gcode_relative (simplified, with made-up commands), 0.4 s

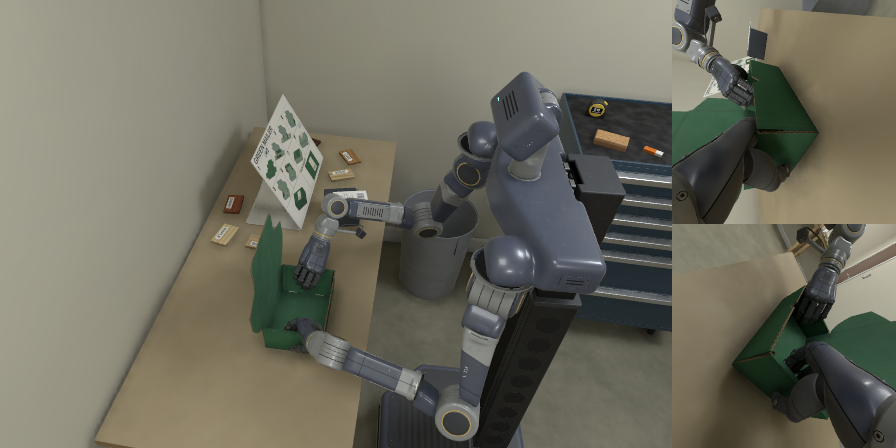R 511 -99 38, 35 -1 -94, 3 100 0, 28, tips 16 29 123, 21 72 125, 4 70 125, -12 67 122, -28 69 109. L 516 125 23, 60 -4 -80, 1 100 -4, 3, tips 11 -40 122, 22 -57 124, 4 -59 124, -12 -60 121, -28 -60 109. Base. Camera 350 957 1241, 6 -73 -68, -99 -10 2

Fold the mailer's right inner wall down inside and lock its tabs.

T1 G91 G1 X3.0 Y-3.3 Z-3.9 A1.8 B-7.0 C1.1 S7.0
T1 M100 (thumb) 0.0 6.1 -1.7
T1 M100 (index) 0.3 -3.7 -0.9
T1 M100 (middle) 0.0 -2.5 -0.8
T1 M100 (ring) 0.0 -1.4 0.0
T1 M100 (little) -0.1 -2.1 0.0
T2 G91 G1 X0.0 Y0.0 Z0.0 A0.0 B0.0 C0.0 S0.6
